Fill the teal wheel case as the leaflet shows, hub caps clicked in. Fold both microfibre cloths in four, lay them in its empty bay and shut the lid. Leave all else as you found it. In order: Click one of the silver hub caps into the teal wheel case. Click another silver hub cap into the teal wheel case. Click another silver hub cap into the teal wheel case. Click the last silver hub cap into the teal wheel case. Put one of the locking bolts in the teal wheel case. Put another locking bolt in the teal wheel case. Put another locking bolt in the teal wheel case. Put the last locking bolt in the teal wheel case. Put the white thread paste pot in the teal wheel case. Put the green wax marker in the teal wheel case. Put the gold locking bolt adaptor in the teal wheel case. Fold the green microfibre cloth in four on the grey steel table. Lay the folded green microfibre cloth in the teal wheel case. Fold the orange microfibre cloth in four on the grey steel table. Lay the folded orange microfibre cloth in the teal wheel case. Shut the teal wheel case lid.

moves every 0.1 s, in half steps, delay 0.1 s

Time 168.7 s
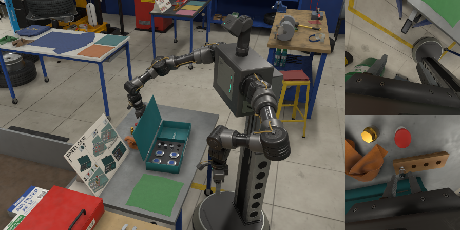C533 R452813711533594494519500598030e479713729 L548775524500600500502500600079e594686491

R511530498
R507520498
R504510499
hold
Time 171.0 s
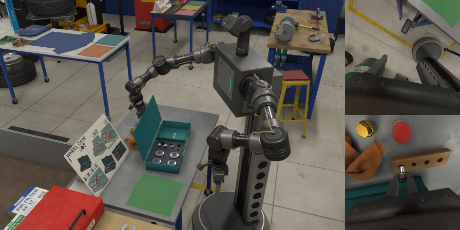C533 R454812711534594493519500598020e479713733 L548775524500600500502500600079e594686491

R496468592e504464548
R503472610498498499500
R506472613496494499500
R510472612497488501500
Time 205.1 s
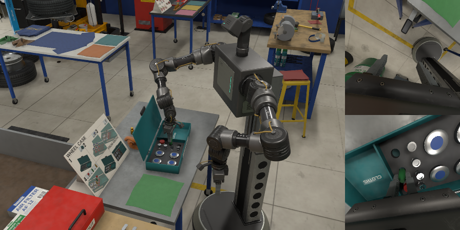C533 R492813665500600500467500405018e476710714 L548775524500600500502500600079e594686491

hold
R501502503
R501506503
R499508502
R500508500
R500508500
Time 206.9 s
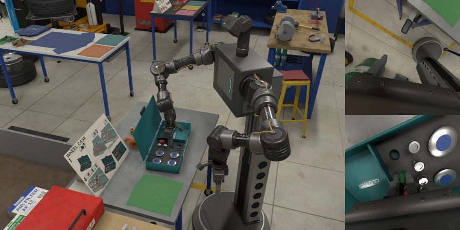C533 R492820665500600500467500405018e477715713 L548775524500600500502500600079e594686491

R499508502
R499508502
R501508503
R500500500
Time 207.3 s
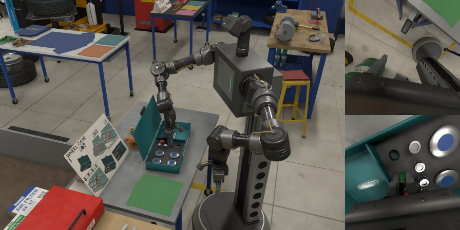C533 R492821665500600500467500405018e478716713 L548775524500600500502500600079e594686491

hold
R499500502
hold
hold
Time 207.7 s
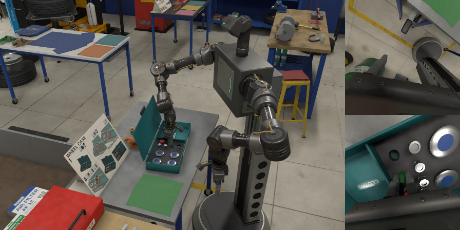C533 R492821665500600500468500405018e478716713 L548775524500600500502500600079e594686491

hold
R502500501500500500511
hold
hold
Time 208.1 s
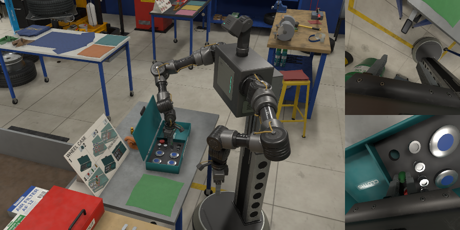C533 R492821665500600500467500405022e478716713 L548775524500600500502500600079e594686491

hold
hold
hold
R498474499
R501448504500502500500
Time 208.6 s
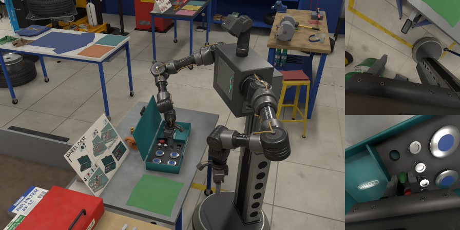C533 R492821665500600500467500405029e478716713 L548775524500600500502500600079e594686491

R506432524500510500500
R516434549501520498503
R522446574501530498500
R525460590501536498505
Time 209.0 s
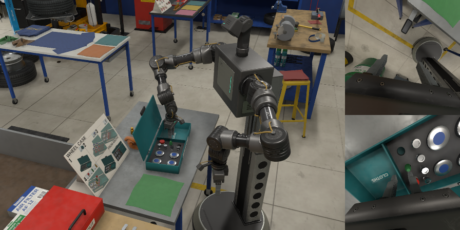C533 R494809670500600500461500408029e476708719 L548775523500600500502500600079e594686491

R523474596500538500500
R519482594502538501500
R514488590503540499500
R511490587501540498500
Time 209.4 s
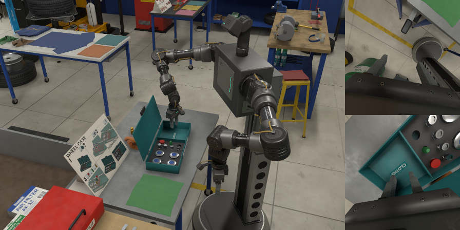C533 R499802691500600500435500424034e478704738 L548775524500600500502500600079e594686491

R509494586500540500500e537484592
R508496590500540500500
R506494589500540500500
R505494591500538500503
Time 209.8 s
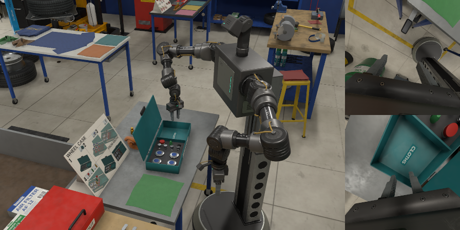C533 R500800709500600500416500446034e486701758 L548775524500600500502500600079e594686491

R506494589500538500500
R506496589500540500500
R504496589502540501500
R502496588502540501500
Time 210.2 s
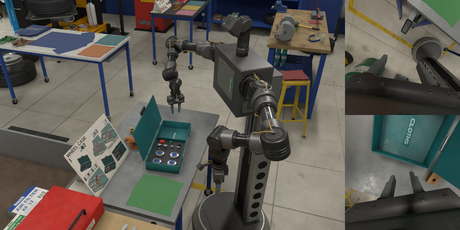C533 R501799728500600500404500471037e500698778 L548775524500600500502500600079e594686491

R494494581500540500500
R485496576500540500500
R475496568500538500500
R467498560500538500500
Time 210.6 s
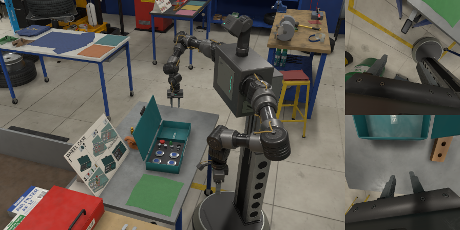C533 R500798744500600500400500500037e515694791 L548775524500600500502500600079e594686491

R460498551500540500500e517488511
R458500544502538501500
R471498526502524501500
hold
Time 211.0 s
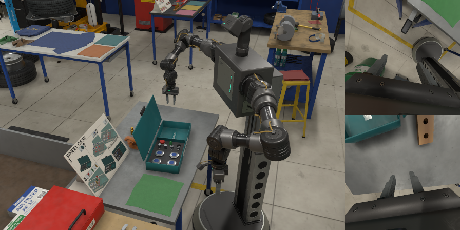C533 R492798754500600500404500527037e520692794 L548775524500600500502500600079e594686491

R497500501
R500500500
hold
R485500505500508500500
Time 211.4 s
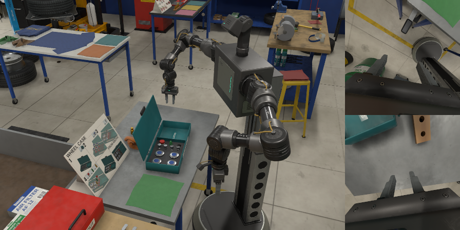C533 R491798755500600501404500528037e520692794 L548775524500600500502500600079e594686491

R460502517498522499500
R438504524498534499500
R427504525500538500500
R422502523500540500500
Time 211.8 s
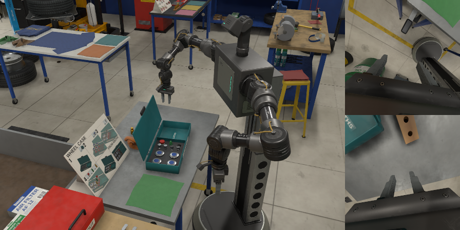C533 R482799758501600500410501544037e518692793 L548775524500600500502500600079e594686491

R420500520500540500500
R420502520502540501503
R420502520501540503500
R421502518501540503500e454504462
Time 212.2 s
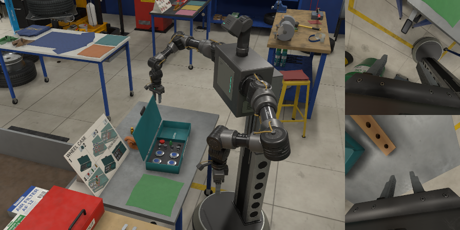C533 R468799762501600500424501565038e510693787 L548775524500600500502500600079e594686491

R425500513500538500500
R426500505500538500500
R436504494502540501500
R437504473502540501500
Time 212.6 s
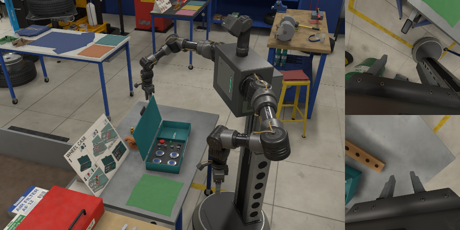C533 R450799765501600499449501586040e501695778 L548775524500600500502500600079e594686491

R434506446502538501500
R440508421500536500500
R451508401500534500500
R462508393502532501500
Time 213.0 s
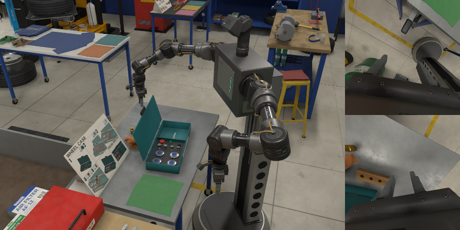C533 R438801753501600499474501597040e490699765 L548775524500600500502500600079e594686491

R468508390501530503500
R469510391499530502500
R469510391500528500500
R473512392500524500500
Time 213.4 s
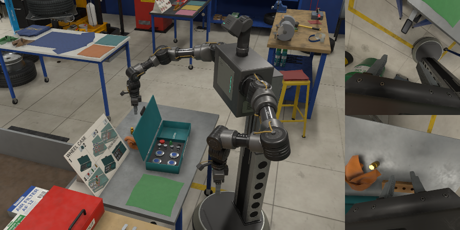C533 R431803730500600499496501600040e482703750 L548775524500600500502500600079e594686491

R479512399500518500500
R485510414500512500500
R488508434500508500500
R495506462502506501500
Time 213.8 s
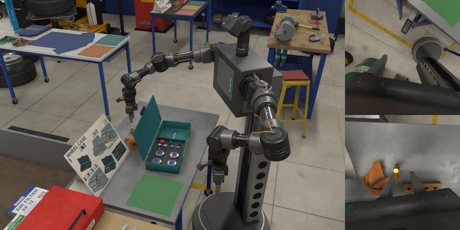C533 R426805710501600500508500600040e477708731 L548775523500600500502500600079e594686491

hold
R499500497
hold
hold
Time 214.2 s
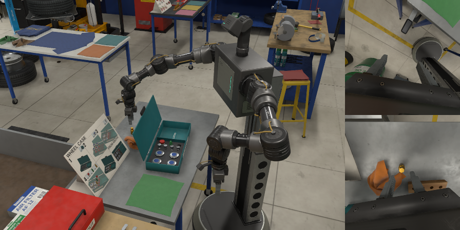C533 R426806707500600500510500599040e477709726 L548775524500600500502500600079e594686491

hold
R500504500500492500500
R502508501500484500497
R502512501500474500500
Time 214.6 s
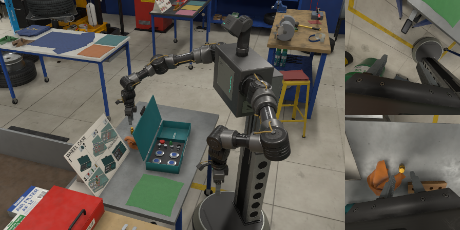C533 R426806707500600500506500600040e477709725 L548775524500600500502500600079e594686491

R501512498497468501500
R501514498497464501500
R500514500500464500500
R501516498500464500500
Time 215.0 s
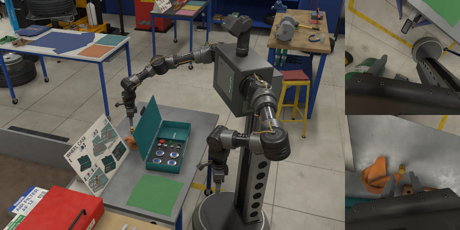C533 R426809707500600499483501599037e477710725 L548775524500600500502500600079e594686491

R501514498500464500496
R501514498500464500500
R500514500500464500500
R500514500500464500500
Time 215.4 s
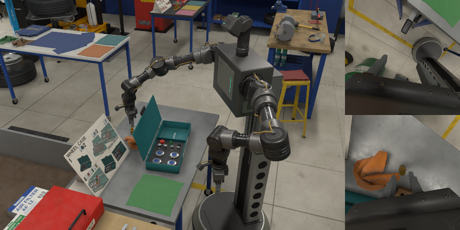C533 R426812706500600500458500591033e477711722 L548775524500600500502500600079e594686491

R501516498499468502500
R501524498499480502500
R502532501
R501530498
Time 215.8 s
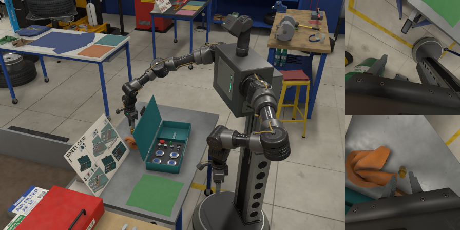C533 R426816706500600499442500581033e477713721 L548775524500600500502500600079e594686491

R500524500
hold
hold
hold
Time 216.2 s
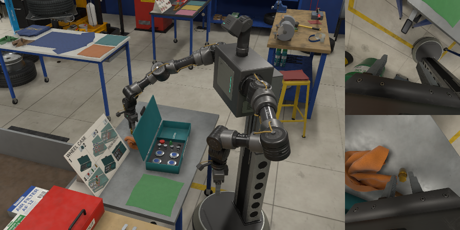C533 R426820706500600499442500582033e478717716 L548775524500600500502500600079e594686491

R500500500
hold
R500500500500500500467
hold
hold
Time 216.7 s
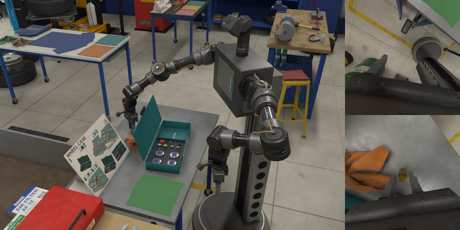C533 R426820706500600499442500582033e478717716 L548775524500600500502500600079e594686491

hold
hold
hold
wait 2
R499476502
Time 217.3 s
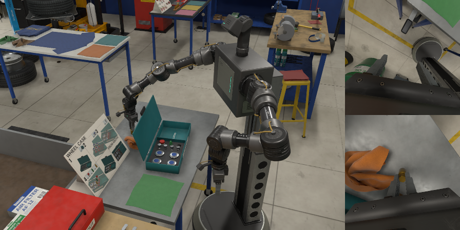C533 R426820706500600499442500582016e478717717 L548775524500600500502500600079e594686491

R500450506
R504426525501496498500
R512422549501492498500
R520440580501488498500
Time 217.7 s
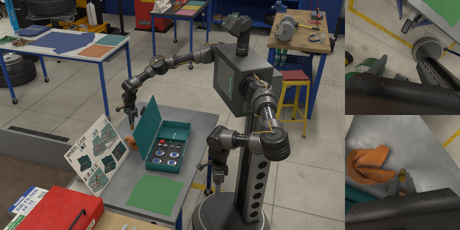C533 R426810709500600500441500580016e477710724 L548775524500600500502500600079e594686491

R528468599501484498500
R531486609501482498500e521468589
R528486610498482499500
R529486606498482499500
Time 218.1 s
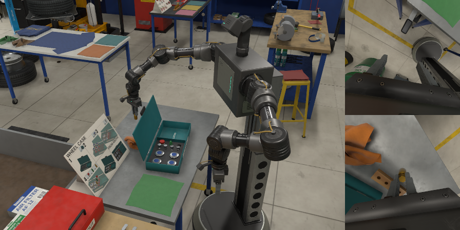C533 R431803727500600501433500574016e479700744 L548775524500600500502500600079e594686491

R529486608500482500500
R529486606500480500500
R534486606500480500500
R548486596500478500500e550490578
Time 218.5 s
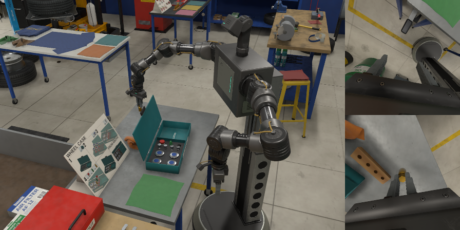C533 R438800751500600500422500563016e486695760 L548775524500600500502500600079e594686491

R564486583500476500500e562484582
R583488553500470500500
R599490521501466498500
R605492491501466498500
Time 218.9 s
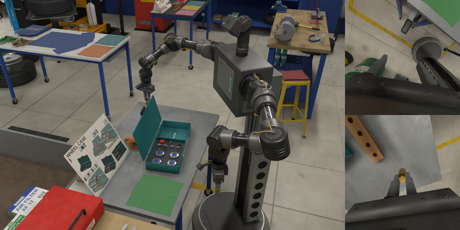C533 R452798766500600500412500547016e498692776 L548775524500600500502500600079e594686491

R607492475500466500500e566500558
R607494469498468499500
R607494469499468497500
R606496466499468497500
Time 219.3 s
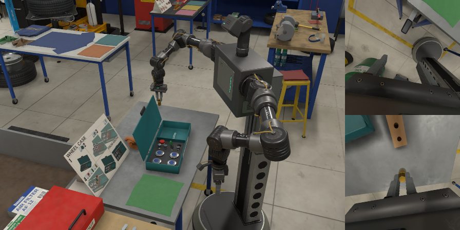C533 R474797761500600500403500524016e512690789 L548775524500600500502500600079e594686491

R602496459500466500500
R595498445500464500500
R583498435498462499500
R562500429499462497500
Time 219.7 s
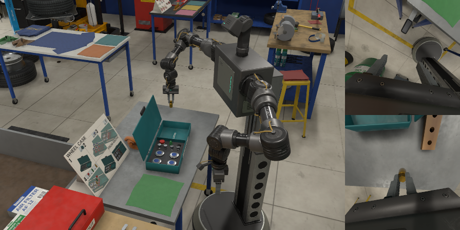C533 R495796751499600501400499499016e520691794 L548774524500600500502500600079e594686491

R544500427499462497500
R528502423501462498500
R521504418500462500500
R513504411500462500500
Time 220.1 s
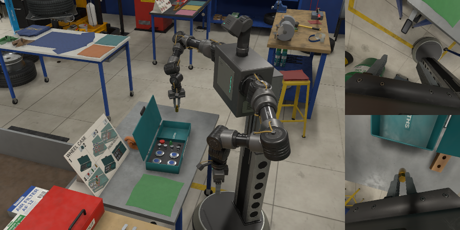C533 R503796736500600500404500472016e512693789 L548775524500600500502500600079e594686491

R509504405498462499500
R508504403498462499500
R508506403500460500500
R507504405500462500500
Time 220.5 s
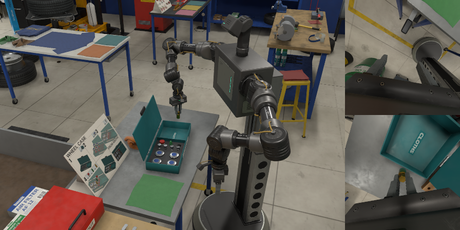C533 R506797717500600500416500446016e495699772 L548775524500600500502500600079e594686491

R507504405500462500500
R507504405500462500500
R506504407500462500500e452510385
R504504408500462500500e463508384
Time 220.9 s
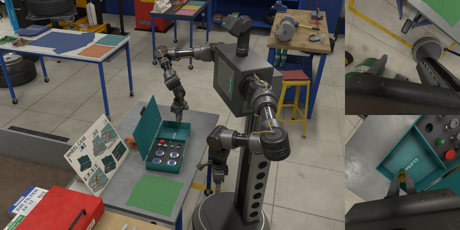C533 R507798699500600500431500428016e482703749 L548775524500600500502500600079e594686491

R501504409500462500500e471500387
R499506402498466499500e480498384
R498508395498470499500e487500384
R498514399500472500500
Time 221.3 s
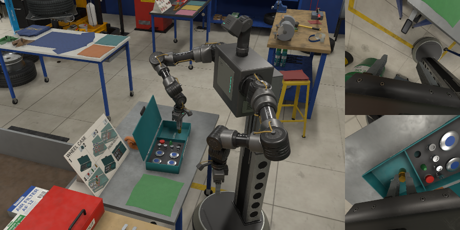C533 R507800677500600500455500411016e475704725 L548775524500600500502500600079e594686491

R497522414500476500500
R498530448
R499536480497496501500
R498526499
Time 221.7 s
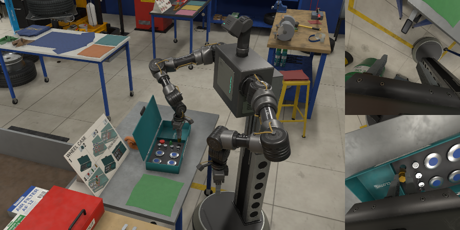C533 R506804662501600501467501406016e475708707 L548775523500600500502500600079e594686491

hold
R499498502500500500500
R500498500
hold
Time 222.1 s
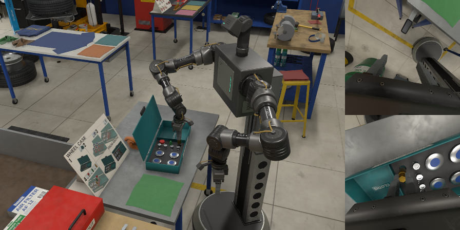C533 R506808662500600500467500405016e476710707 L548774524500600500502500600079e594686491

hold
hold
hold
R499502502
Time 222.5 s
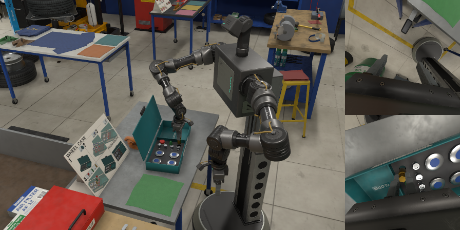C533 R506808662500600500467500405016e476710707 L548775524500600500502500600079e594686491

R500506500
R500512500
R500516500
R502514501
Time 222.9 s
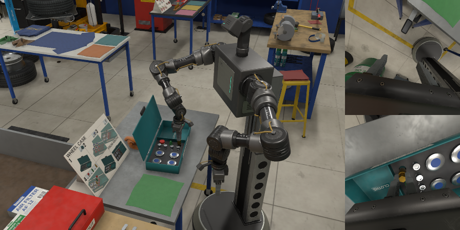C533 R506809662500600500467500406016e476711707 L548775524500600500502500600079e594686491

R502508501
hold
R500500500
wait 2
R499502502
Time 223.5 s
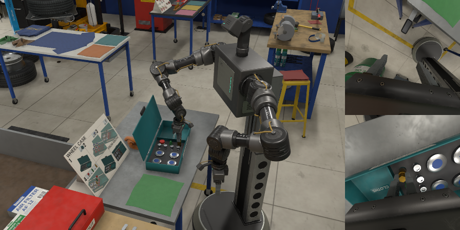C533 R506811662500600500467500405016e477713707 L548775524500600500502500600079e594686491

R499504502
R500506500
R500508500
R500508500
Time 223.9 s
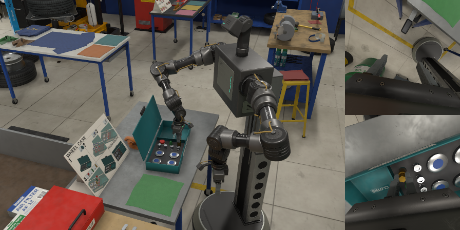C533 R506812662500600500467500406016e477713707 L548775524500600500502500600079e594686491

R500508500
R502508501
R502508501
R500508500
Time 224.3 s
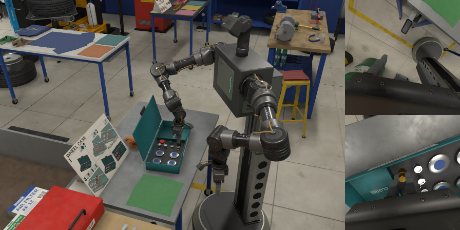C533 R506814662500600500467500405016e477715708 L548775524500600500502500600079e594686491

R500506500
R500506500
R500508500
R500508500
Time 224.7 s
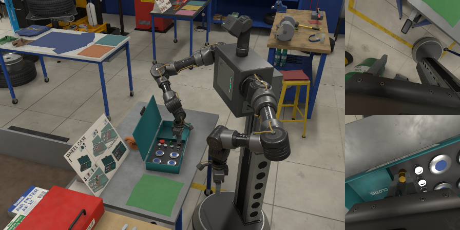C533 R506816662500600500467500405016e478716708 L548775524500600500502500600079e594686491

R500508500
R500508500
R500508500
R500506500
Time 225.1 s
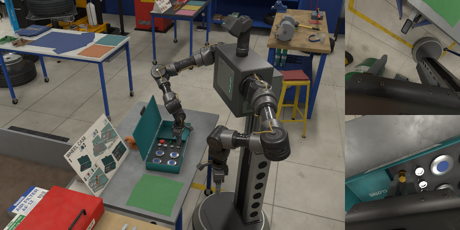C533 R506818662500600500467500406016e478717708 L548775524500600500502500600079e594686491

R502506501
R502508501
R500508500
R500500500
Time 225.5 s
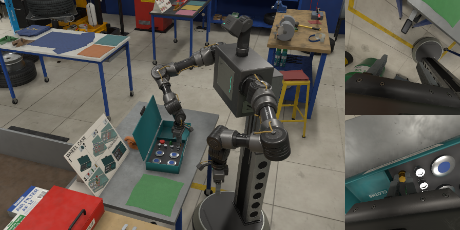C533 R506819662500600500467500405016e479718708 L548775524500600500502500600079e594686491

hold
hold
hold
hold
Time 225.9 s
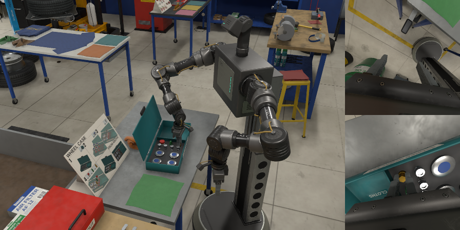C533 R506819662500600500467500405016e479718708 L548775524500600500502500600079e594686491

hold
R500500500500500500512
hold
hold
hold
